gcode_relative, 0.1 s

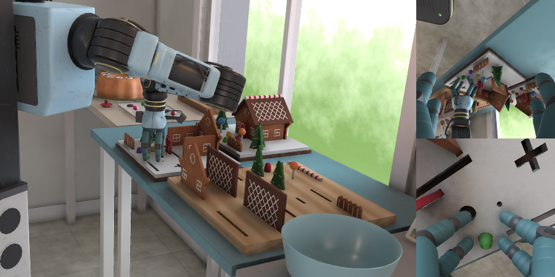R 401 -92 857, -1 1 -100, -87 -50 0, 32, tips 19 -24 131, 19 24 131, -19 23 131, -19 -23 131. L 414 220 1057, 15 -51 -85, 97 25 2, 112, tips 19 66 131, 19 -66 131, -19 -66 131, -19 66 131. Base. Camera -769 -978 1352, 82 49 -29, 53 -85 6

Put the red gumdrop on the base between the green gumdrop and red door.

T1 G91 G1 X0.8 Y-2.5 Z14.7 A0.0 B0.0 C0.0 S30.1
